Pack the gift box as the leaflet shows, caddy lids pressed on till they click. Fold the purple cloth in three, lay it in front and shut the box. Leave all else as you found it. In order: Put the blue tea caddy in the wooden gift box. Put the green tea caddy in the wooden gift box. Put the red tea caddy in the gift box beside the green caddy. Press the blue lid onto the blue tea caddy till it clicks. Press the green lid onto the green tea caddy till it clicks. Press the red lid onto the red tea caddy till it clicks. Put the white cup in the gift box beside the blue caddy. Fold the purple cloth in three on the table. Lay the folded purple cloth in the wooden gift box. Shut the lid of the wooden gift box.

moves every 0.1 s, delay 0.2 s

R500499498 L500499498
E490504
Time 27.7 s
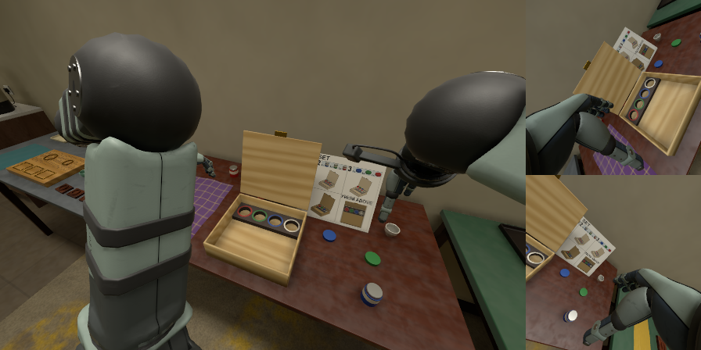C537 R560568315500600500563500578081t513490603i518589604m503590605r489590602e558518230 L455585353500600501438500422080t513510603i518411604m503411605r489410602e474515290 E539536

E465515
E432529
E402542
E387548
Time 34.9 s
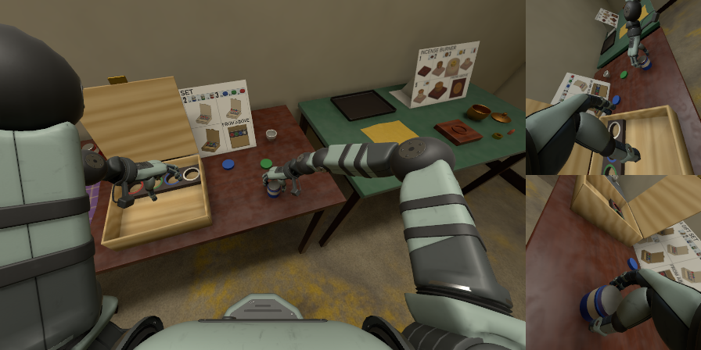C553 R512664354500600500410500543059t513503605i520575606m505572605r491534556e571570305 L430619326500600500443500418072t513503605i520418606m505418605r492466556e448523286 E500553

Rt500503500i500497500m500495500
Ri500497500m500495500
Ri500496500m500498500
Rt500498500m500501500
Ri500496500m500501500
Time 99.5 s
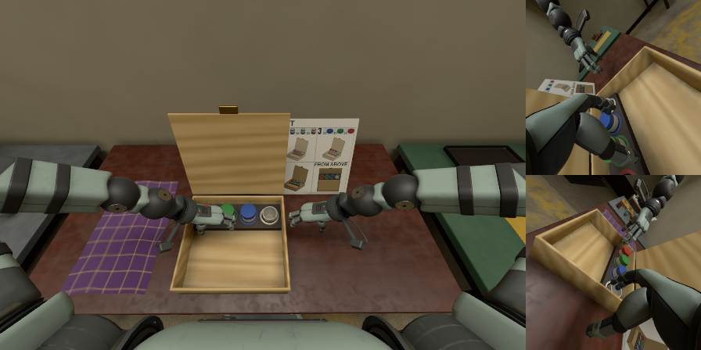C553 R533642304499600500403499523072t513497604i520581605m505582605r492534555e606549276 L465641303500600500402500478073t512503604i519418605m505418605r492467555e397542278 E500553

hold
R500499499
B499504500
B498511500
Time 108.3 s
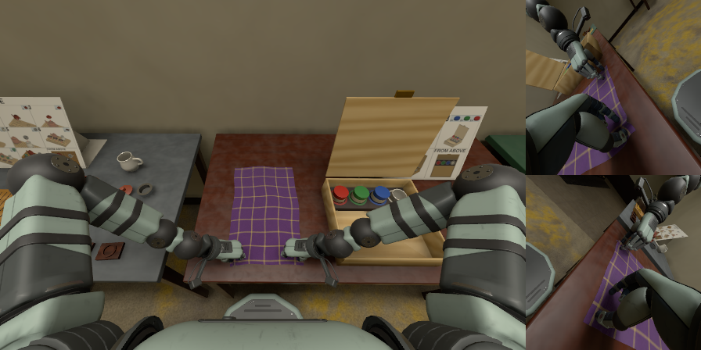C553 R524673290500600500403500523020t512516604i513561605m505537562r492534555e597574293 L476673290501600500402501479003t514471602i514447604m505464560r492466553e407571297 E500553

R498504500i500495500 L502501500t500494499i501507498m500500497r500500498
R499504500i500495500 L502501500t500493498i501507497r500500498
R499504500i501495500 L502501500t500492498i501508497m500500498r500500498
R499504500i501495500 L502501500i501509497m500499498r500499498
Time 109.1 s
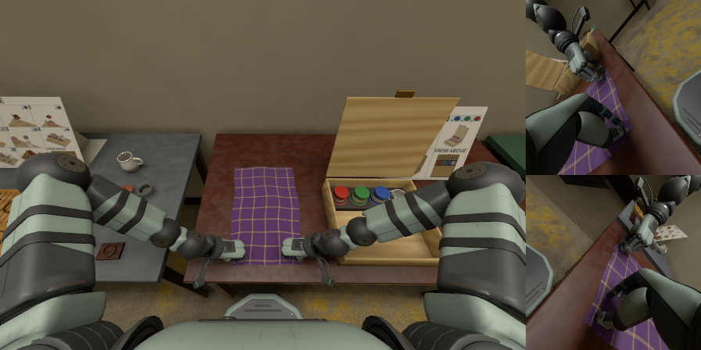C553 R522673291500600500403500523016t512515605i513551605m505537562r492534555e595574294 L479673291501600500402501479000t514466602i514455603m505463553r492465548e410572298 E500553

R499504499i501495500 L502502500t500491497r500499499
Ri501494499 L502502500
R500504499i501495499 Lt500490497
Rt500505500i500497499
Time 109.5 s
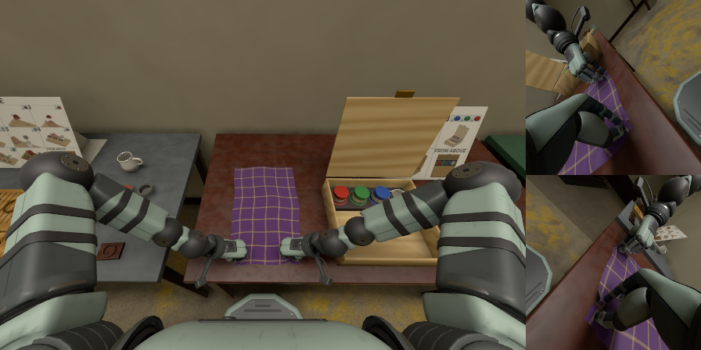C553 R521673291500600500403500523014t512514605i514545606m505537562r492534555e594574295 L480673291501600500402501479000t514466602i515455603m505462553r492464547e410572299 E500553

Rt501512498i501492497m500500499r500500499 Li501511496
Rt502520497i502486494m500500497r500500497 Lt500490496
Rt502522495i503485492
Rt502517496m500500497r500500498 Lt500489496i502512495
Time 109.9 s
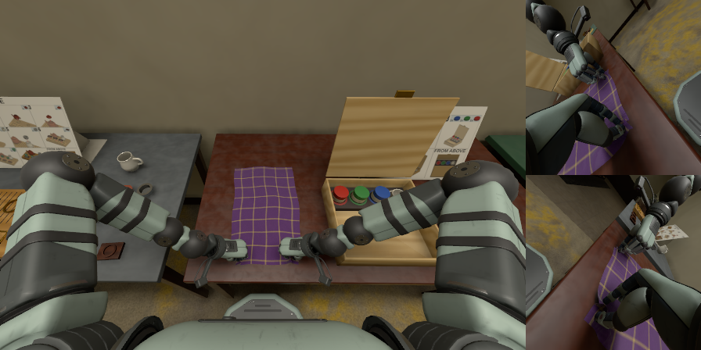C553 R520673291501600500403501523009t512516604i515538604m505537562r492534555e594574295 L480673291501600500402501479000t514465602i514455604m505462553r492464547e411572299 E500553

Rt502517496i502488493m500500497r500500498
R502497504r500500498 L499496505
R502486512t502517495m500500497r500500498 L499485513
R502477516t503517495r500500498 L500477518
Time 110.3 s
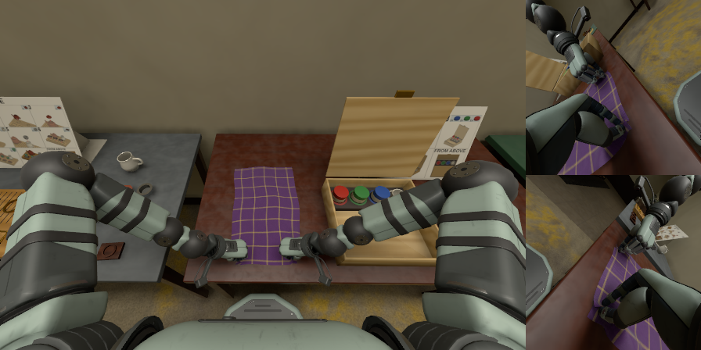C553 R520673291500600500403500523000t512523604i516534602m505537558r492534552e594574295 L480673291501600500402501479000t514466603i514455604m505462553r492464547e411572299 E500553

R502474515m500500498r500501498 L500475517
R501479512m500500498r500501498 L500479513
R500485508t503517495 L500485509
R500492505m500501498r500501499 L499492506
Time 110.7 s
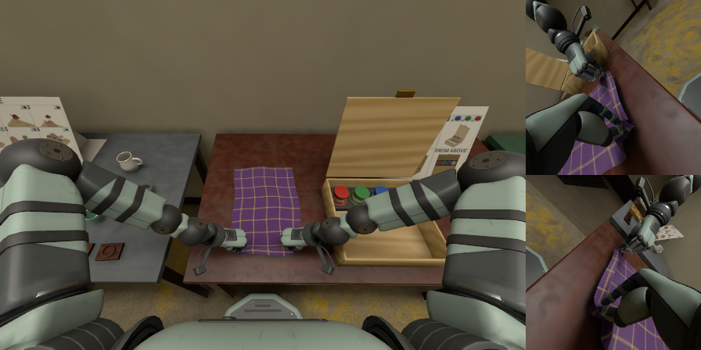C553 R521665297500600500403500523000t511525604i516535603m505537555r492534549e595566293 L480665297500600500402501479000t514465603i514455604m505462553r492464547e411562297 E500553

R500497502r500501499
R500499500
Rr500501499
hold
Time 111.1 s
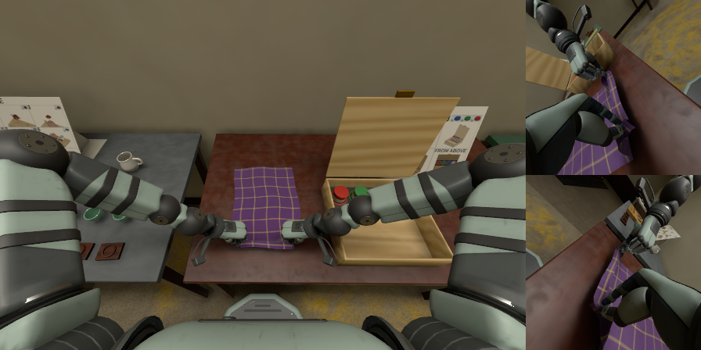C553 R521661300500600500403500523000t511525604i515535603m505537553r492535548e595562293 L480661301500600500402500479000t514465603i514455604m505462553r492464547e411558296 E500553

hold
hold
R500501499 L501500499
hold
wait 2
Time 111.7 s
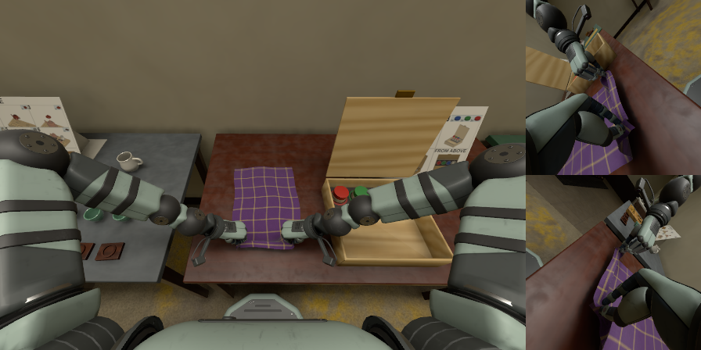C553 R521661300500600500403500523000t511525604i515535603m505538553r492537547e595562293 L480661301500600500402500479000t514465603i514455604m505462553r492464547e411558296 E500553

R500487511501502500500 L500488511501498500500
R500474524501504500500 L500475523501496500500
R500468530501505500500e502478492 L500468530501495500500
R500466532501506500500e500479492 L500466532501495500500
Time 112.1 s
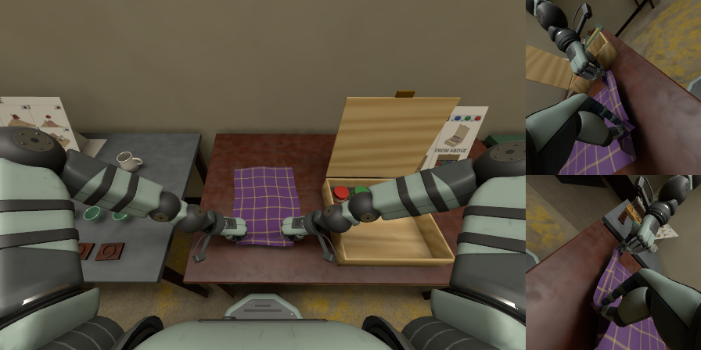C553 R521658304500600501403500525000t511525604i515535603m505538553r492537547e595560292 L480657304500600501403501477000t514465603i514455604m505462553r492464547e411556296 E500553

R500465532502506500500 L500466533502494500500
R500465533502506500500 L500465533502494500500
R500467532502505500500 L500467532502495500500e501485492
R500467531502505500500 L500468531502495500500
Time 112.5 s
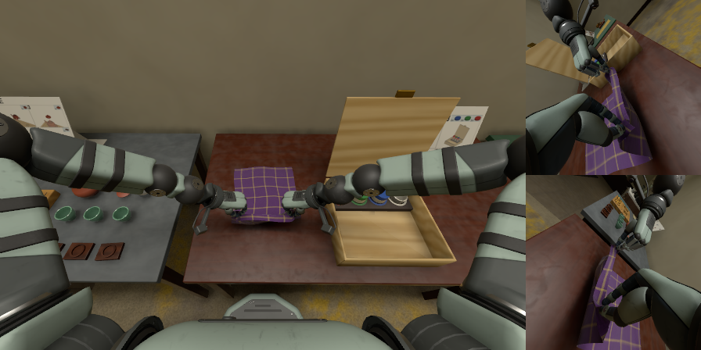C553 R521643318500600503406499533000t511525604i515535603m505538553r492537547e594550288 L480643319500600503405501469000t514465603i514455604m505462553r492464547e411545291 E500553

R500467531502506500500 L500468531502494500500
R500466531502506500500 L500467532502494500500
R500465532502506501500 L500466533502494499500
R500466533501506501500 L500465534502495499500
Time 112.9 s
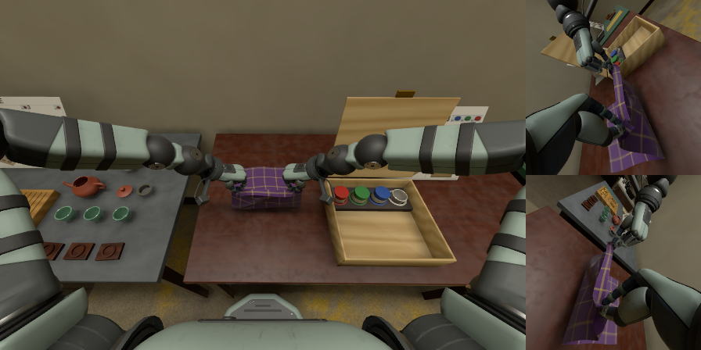C553 R522628333500600506409498541000t511525604i515535603m505538553r492537547e592542286 L480628333500600506408502461000t514465603i514455604m505462553r492464547e413538288 E500553

R500469535502506500500 L500469535502495500500
R500476535503506500500 L500477535502494500500
R500496534503505500500 L500496534503494500500
R500516532504504501500 L500516533504495499500
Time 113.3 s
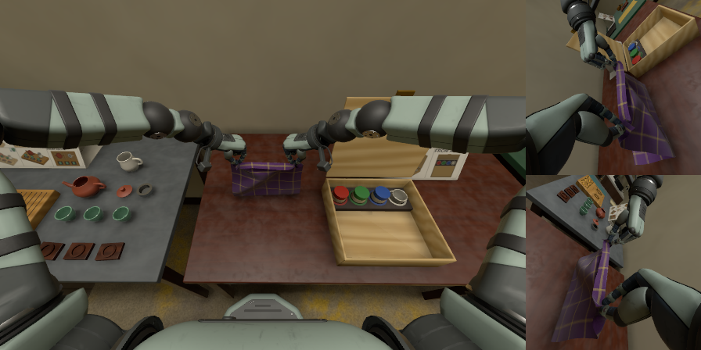C553 R522615348500600508413496549000t511525604i515535603m505538553r492537547e587537286 L480614349500600508412504453000t514465603i514455604m505462553r492464547e416533287 E500553

R501525530504504501500 L500526530504496499500
R501527528504503501500e491526519 L500528527504497500500
R500528527505503500500e490529519 L500528526505497500500
R500529526505504500500e487529518 L500528527505496499500
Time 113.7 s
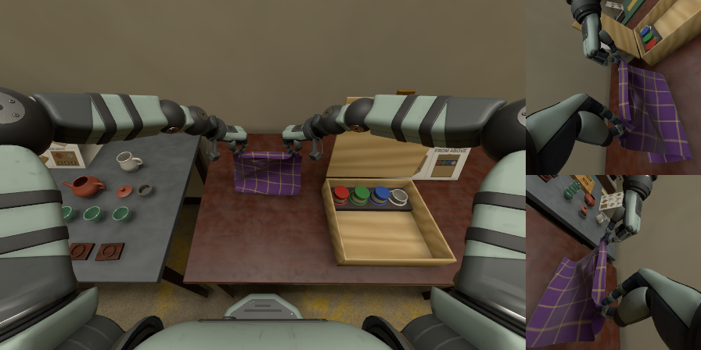C553 R522621363500599513416493554000t511525604i515535603m505538553r492537547e582542292 L481621363501599513415507448000t514465603i514455604m505462553r492464547e422539293 E500553

R500529527505504501500 L499529528505496499500
R500529529505504501500 L500530528505496499500
R500529529504504501500 L500530528504496500500
R500530525504503501500 L500530525504497500500
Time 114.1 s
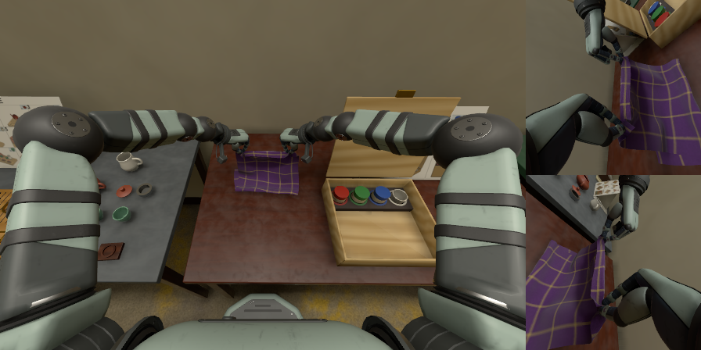C553 R522634375500598520419488558000t511525604i515535603m505538553r492537547e577554299 L481634376501598520418512444000t514465603i514455604m505462553r492464547e427551300 E500553

R500529509501500500500 L500528509501499500500
R500527491498498500500 L499527490498502500500
R500523478496497499500 L499523478496504500500
R500521471494495499500 L499522472494505500500
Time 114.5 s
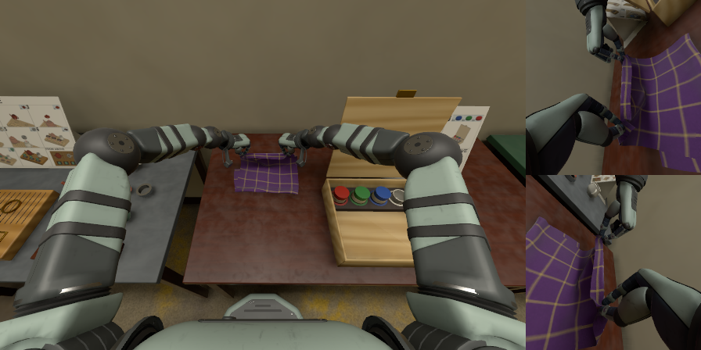C553 R522648383500598522421487560000t511525604i515535603m505538553r492537547e571566303 L481647383500598522420513442000t514465603i514455604m505462552r492464547e433565304 E500553

R500521471494495500500 L500520471494505501500
R501522472494495500500 L500521471494505501500e494509500
R501521473494495499500 L500521473493505501500
R499520474494495499500 L500520474493505500500
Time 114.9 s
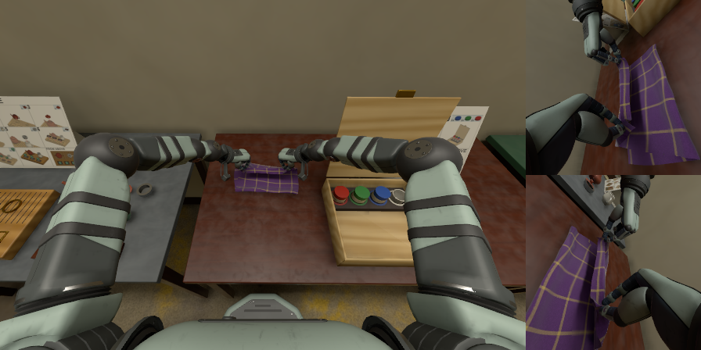C553 R522658372499599513417492555000t511525604i515535603m505538553r492537547e573569304 L481657372501599514415508447000t514465603i514455604m505462552r492464547e431568305 E500553

R499520474494495499500 L500519473494505500500
R500519474494496500500 L499519474495504501500
R500515479495497500500e503509499 L500515479496503501500
R500510485497497500500e502510500 L500510486497502500500
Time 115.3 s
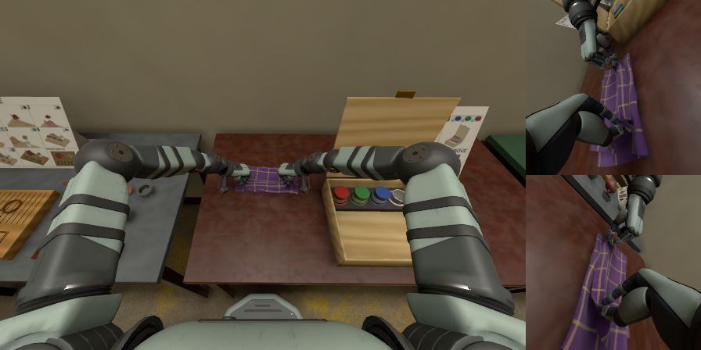C553 R522667360500600504413498549000t511525604i515535603m505538553r492537547e574572303 L481667360501600504412503453000t514465603i514455604m505462552r492464547e429571305 E500553

R500504492498498500500 L500505492498502500500
hold
L500499499500500500500
hold
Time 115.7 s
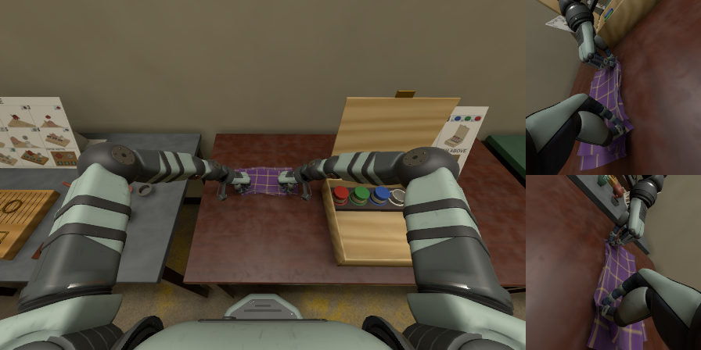C553 R522671355500600500411500546000t511525604i515535603m505538553r492537547e575575303 L481671355500600500410500456000t514465603i514455604m505462552r492464547e428573305 E500553

R500499499
hold
L500498499
hold
Rt503517495
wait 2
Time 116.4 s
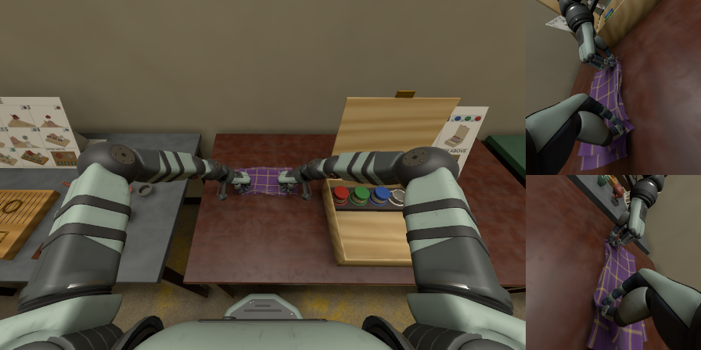C553 R522671355500600500411500546000t511525604i515535603m505538553r492537547e575574303 L481671356500600500410500456000t514465603i514455604m505462552r492464547e428573305 E500553

R501501499t503514496i502490495m500500501r500499501 L499500499t501492497i502510496m500500501
R501502499t502503499i499506501m500499504r500498504 L498502499t500504500i500497500m500502503r500501503
R502502499t502490500i498525503m500499507r500500505 L498503499t499518502i499483502m500501505r500500506
R503502499t502486500i498526502m500501506r500499507 L497502499t499523501i499478501m500501505r500502507
R505501499t500486501i498526501m500500503 L495500499t499519501i499482501m500500504r500502506
R506500499i499513499m500500502 L494499499i499492500m500500505r500501503
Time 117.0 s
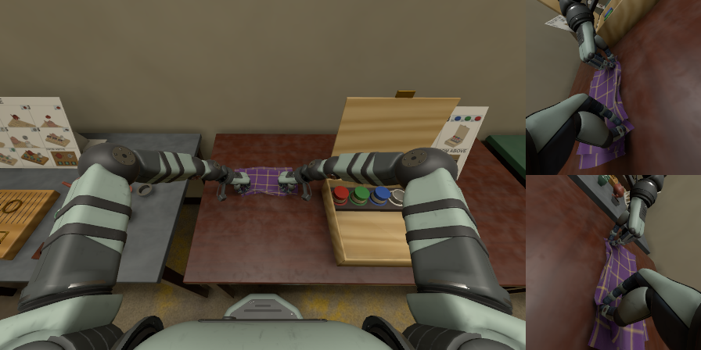C553 R522672355500600500411500546003t512525604i514543604m505537557r492535550e575575303 L480672356500600500410500456001t513471603i514450605m505463556r492465550e428574305 E500553

R506499499t500497500i500506500m500499503r500499501 L495499499t500503500
R506499499i500501500 L495499499t500501500
R506499499 L494499499
R505499499 L494499499
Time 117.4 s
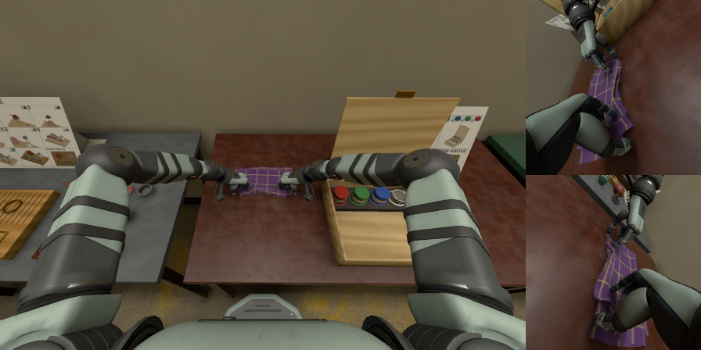C553 R524673355500600500411500546028t512511605i513567605m505537560r492534555e577575303 L478672356500600500410500456028t512489604i513433606m505464561r492466555e427574305 E500553

R505498499 L495499498
R505498499 L495498498
R504497498 L496496499
R503494498 L497494499
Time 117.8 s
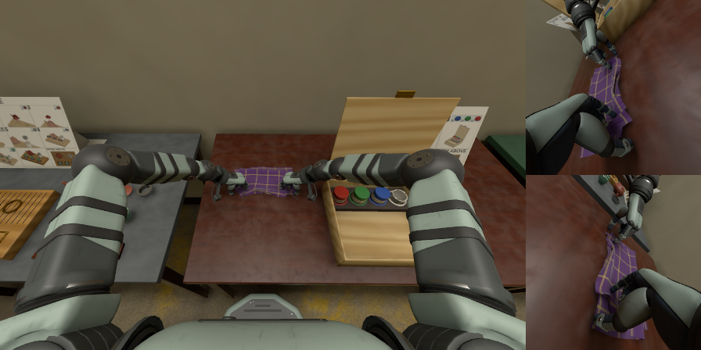C553 R527672355500600500411500546028t512511604i513568605m505537563r492534555e578575302 L476672356500600500410500456028t512489604i512433606m505463562r492466555e426573304 E500553

R501487499 L499488499
R498482500500502500500 L502482500500499500500
R497485500500507500500 L504484500500493500500
R496491499500513500500 L504491499500486500500
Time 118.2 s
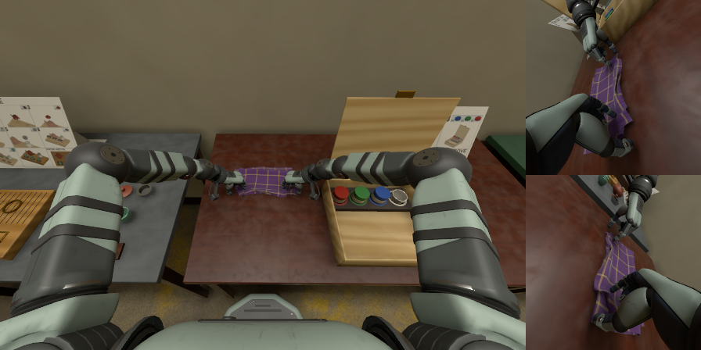C553 R528670355500600500411500546028t512511604i513568605m505537563r492534555e579573302 L474669356500600500410500456028t512489604i512433606m505463562r492466555e424571304 E500553

R496496499500516500500 L503496499500484500500
R497497500500517500500 L503498500500484500500
R497498500500517500500 L504499500500484500500
R496498500500516500500 L505498500500483500500e503501501
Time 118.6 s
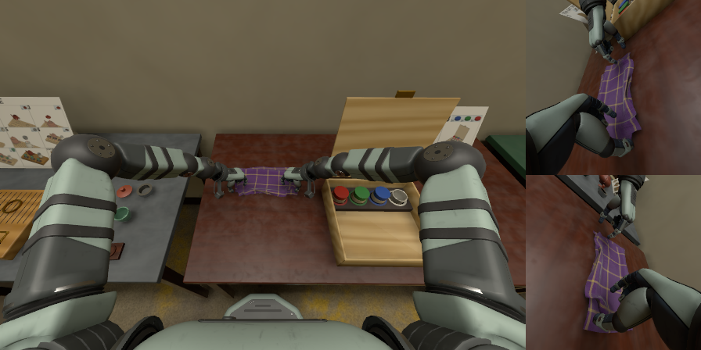C553 R527665355500600500420500560028t512511604i513568605m505537563r492534555e580569301 L476665356500600500419500442028t512489604i512433606m505463562r492466555e424566303 E500553

R496499500500517500500 L505498500500483500500e503502501
R496499500500518500500 L505498500500483500500
R495499500500517500500 L505499499500483500500
R495499499500516500500 L505499499500483501500
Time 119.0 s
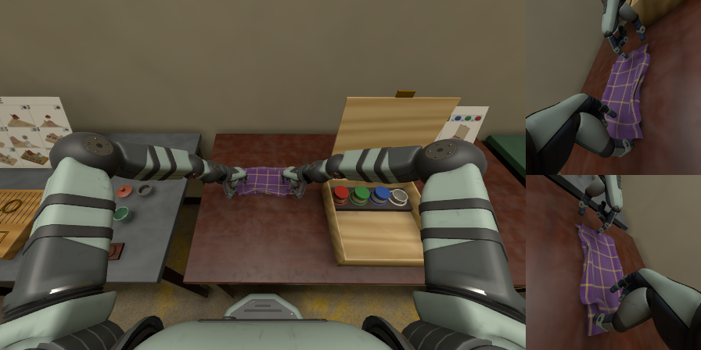C553 R526665356500600500436500577028t512511604i513568605m505537563r492534555e580568301 L477664356500600500434500425028t512489604i512433606m505463562r492466555e424566303 E500553

R496499500501516500500e490503504 L505499500500483500500
R496499499500516500500e491506504 L504499500500484500500
R496499499500515500500 L504500500500485500500
R497499500500514499500 L504500500500487501500
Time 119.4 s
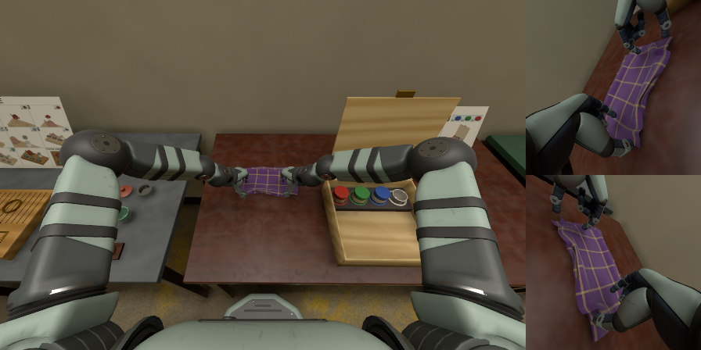C553 R524665356500600500461500592028t512511604i513568605m505537563r492534555e576568303 L480664357500600500459500409028t512489604i512433606m505463562r492466555e428565304 E500553

R497500500500510499500 L503499499500491500500
R498499499500505500500 L501499499500494500500
hold
R500499499
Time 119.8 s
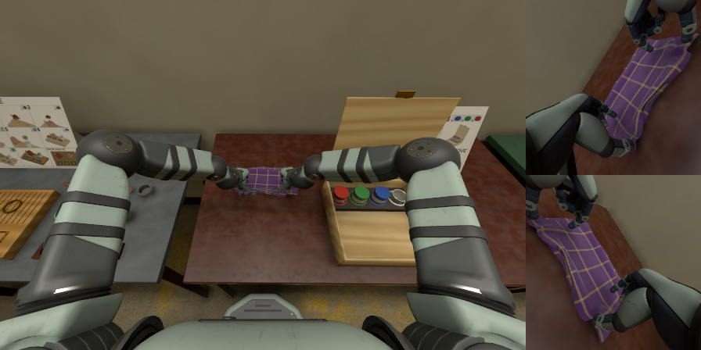C553 R522665357500600500480500598028t512511604i513568605m505537563r492534555e572570304 L481664357500600500477500403028t512489604i512433606m505463562r492466555e433566305 E500553

R501500499500500500500 L500499499
hold
L500500499
R501505497 L501505499
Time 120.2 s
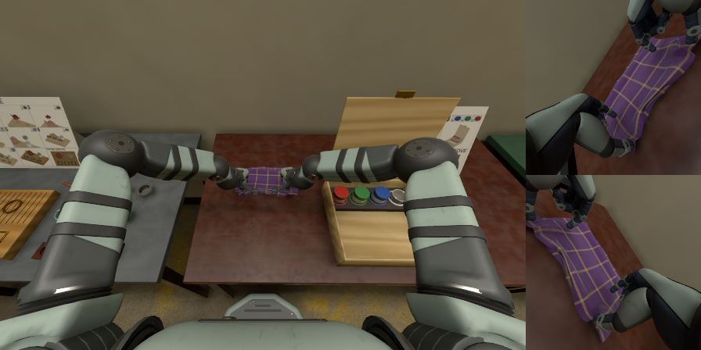C553 R522665357500600500481500598028t512511604i513568605m505537563r492534555e572570304 L482664357500600500479500402028t512489604i512433606m505463562r492466555e433566306 E500553

R502510496 L502511499
R503510496 L502511499
R502508497 L502507500
hold
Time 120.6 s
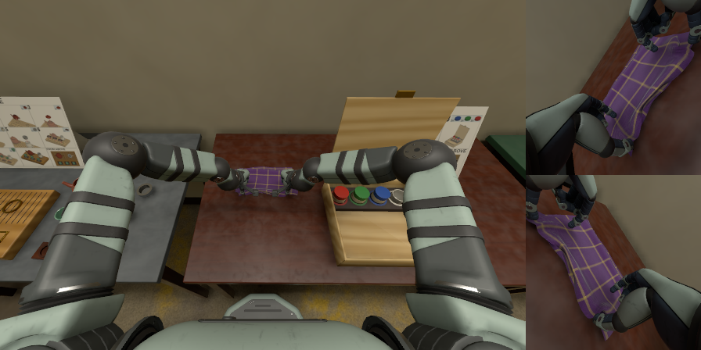C553 R523667356500600500481500598028t512511604i513568605m505537563r492534555e572571304 L482667357500600500479500402028t512489604i512433606m505463562r492466555e435568306 E500553

L500501499
hold
R500499499
R500500499
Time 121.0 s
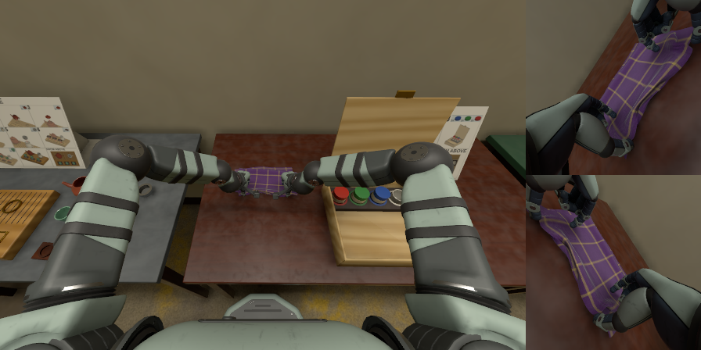C553 R523669355500600500481500598028t513511604i513568605m505537563r492534555e572572304 L483669357500600500479500402028t512489604i512433606m505463562r492466555e435570306 E500553

R500504499 L500503499
R500508499 L500507499
R500509499 L500509499
R500509499 L500508499
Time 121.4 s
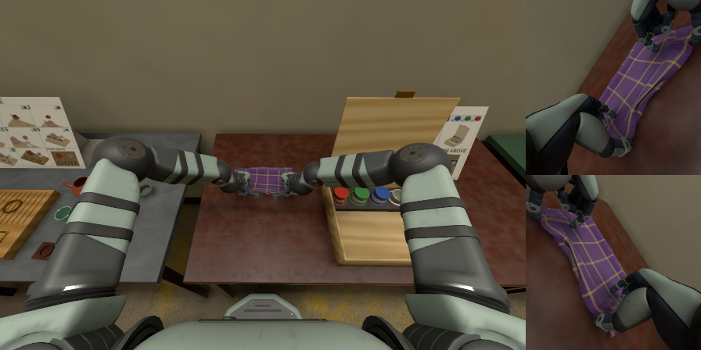C553 R523671355500600500481500598028t512511604i513568605m505537563r492534555e572573304 L483670357500600500479500402028t512489604i512433606m505463562r492466555e436570306 E500553

R500507499 L500506498
R500505498 L499506498
Ri500501500 L499505498i501499500
L499504498
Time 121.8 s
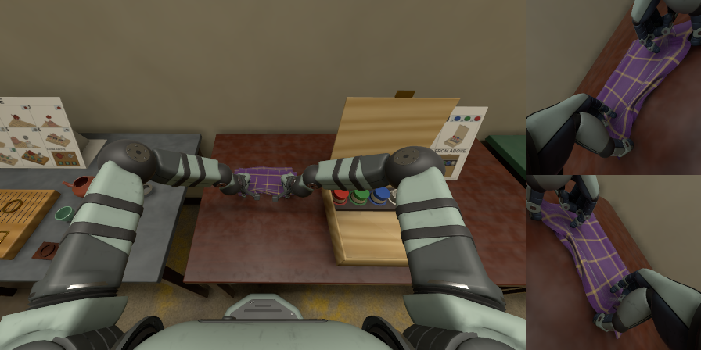C553 R523673356500600501481499598028t512511604i512567605m505537563r492534555e571576305 L483672358501600501479501402028t512489604i512433605m505463562r492466555e436573307 E500553

hold
hold
R501505497t500504500i500497500 Lt500496500i500503500
R501505496t500505500i500495500 L499504497t500495500i500505500
L499504496t500495500
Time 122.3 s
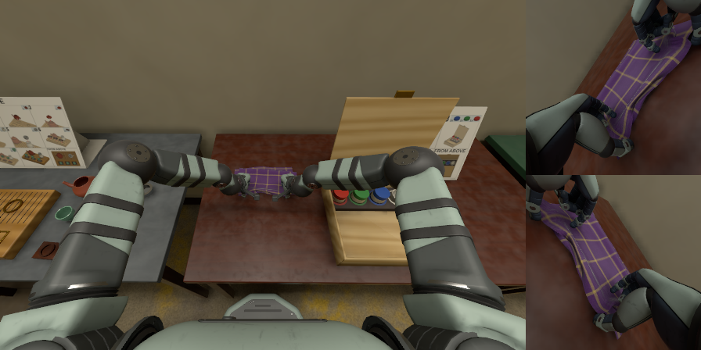C553 R523673356500600501481499598028t512511604i512567605m505537563r492534555e571576306 L483672358501600501479501402028t512489604i512433605m505463562r492466555e436573308 E500553

R502505495t501505500 L499504495t500495500
R502505495i501495500 L499504494i501505500
R502505495t501505500 L498504494t500496500
R502505495 L498504495t501496500i501505500
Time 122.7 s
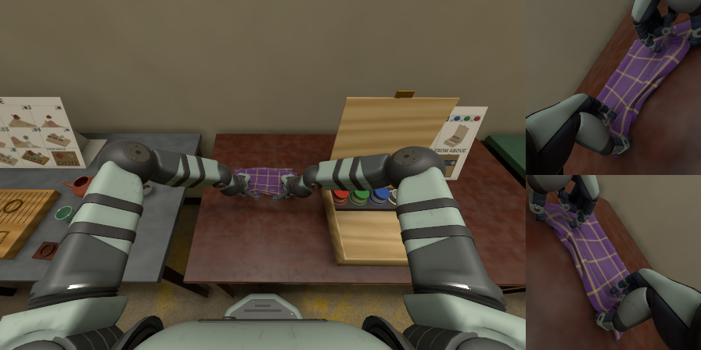C553 R523673355500600501481499598024t512514604i512565605m505537563r492534555e571576305 L483672358501600501479502402023t512484604i512434605m505463562r492466555e436573307 E500553

R502505495t500504500i500495500 L498504495t500496500
R501505495t500504500 L498504495t500496500
R501505495t500504500 L498504495t500496500i500505500
R502505494t501504500i501495500 L498504495t500496500
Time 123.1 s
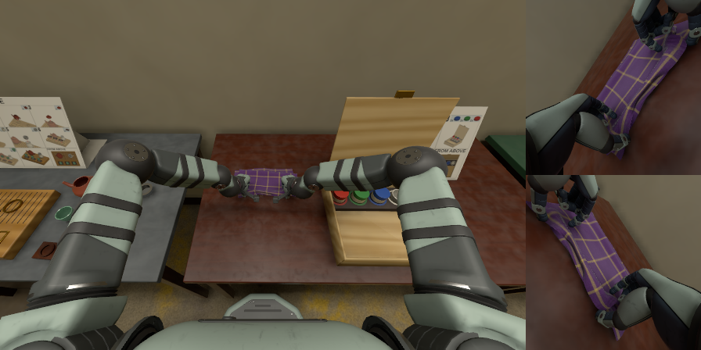C553 R523673355499600501481499598020t512517604i512564605m505537563r492534555e572575305 L483672357501600501479501402018t512480605i512435605m505463562r492466555e436572307 E500553

Rt501504500 L498504495t500496500i500505500
R502505495t501504500 L498504495t500496500
R502505494t501504500i500499500 L498504494t500496500i500505500
R502505494t501504500 Lt500496500i500506500
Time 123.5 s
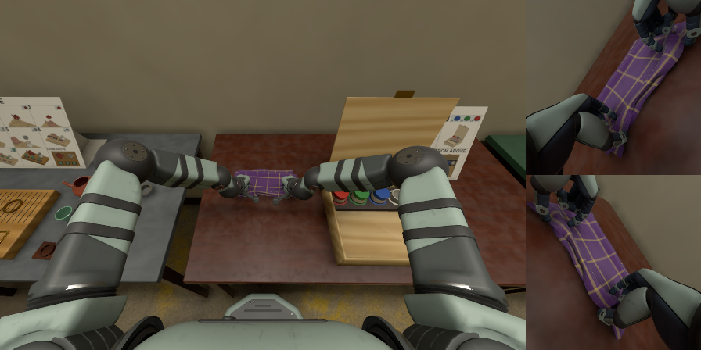C553 R523673354499600501481499598017t512520604i513563605m505537563r492534555e572575305 L483672356501600501479502402013t512475605i512436605m505463562r492466555e435572307 E500553

R502505494t501504500 L497504495t500496500
R502505495t500504500i500499500 L497505494t500496500i501501500
R502505495i500499500 Lt500496500
R502505495t500504500i500499500 L498505494t500495500
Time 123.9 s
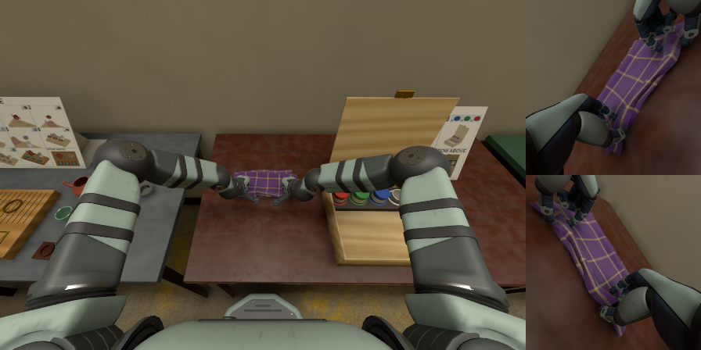C553 R523673352499600501481499598013t512525604i513565606m505537563r492534555e573575305 L482672355501600501479502402008t513471605i512437606m505463562r492466555e435572307 E500553

R502506495t500504500i500499500 Lt500495500
Ri500499500 L498505496t500495500i500501500
Rt501504500i500500499 Lt500495500
Lt500494500i500501500
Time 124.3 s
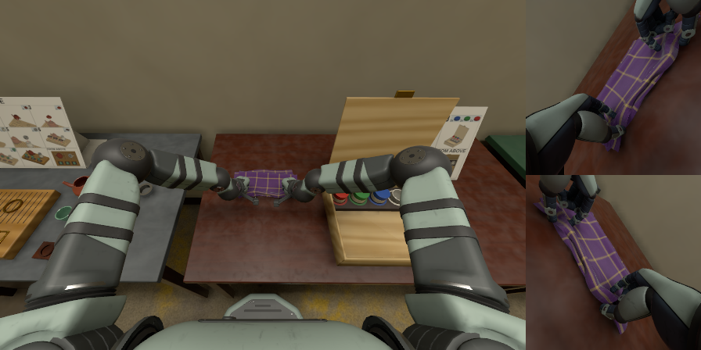C553 R524673352499600501481499598011t512528604i512568606m505537563r492534555e573575305 L482672354501600502479502402005t513466605i513434606m505463562r492466555e435572307 E500553

Rt500504500 Lt500494497i500508499
Rt500504500 Lt501487494i502516497m500500497r500500498
Ri500500501 Lt501483492i502521496
Rt500505500 L499504497i502517496m500500497r500500497
